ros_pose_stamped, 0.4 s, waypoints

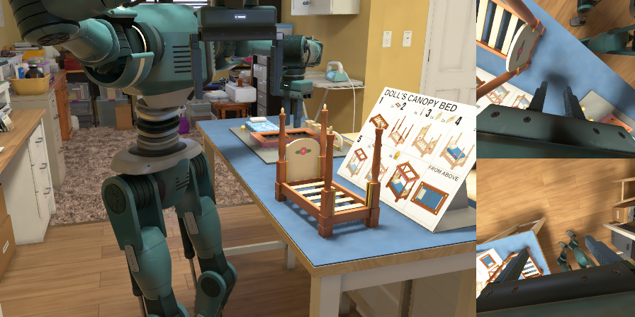R 456 -347 361, 0 0 -100, -72 -70 0, 110. L 309 184 186, 1 0 -100, -94 35 -1, 32. Base. Camera 811 -925 462, -50 81 -30, 85 52 -1
right_pose: {position: {x: 0.4557, y: -0.3465, z: 0.3607}, orientation: {x: -0.921, y: 0.390, z: 0.000, w: 0.001}}
right_gripper: {position: 0.1100}
left_pose: {position: {x: 0.3088, y: 0.1840, z: 0.1856}, orientation: {x: -0.570, y: 0.822, z: -0.004, w: 0.001}}
left_gripper: {position: 0.0321}
base: {forward: 0.0000, left: 0.0000, turn_left: 0.000}

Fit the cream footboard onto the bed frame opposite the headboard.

right_pose: {position: {x: 0.4556, y: -0.3465, z: 0.3606}, orientation: {x: -0.921, y: 0.390, z: 0.000, w: 0.000}}
left_pose: {position: {x: 0.3045, y: 0.3269, z: 0.1571}, orientation: {x: -0.734, y: 0.680, z: -0.001, w: -0.001}}
base: {forward: 0.0000, left: -0.0001, turn_left: 0.000}
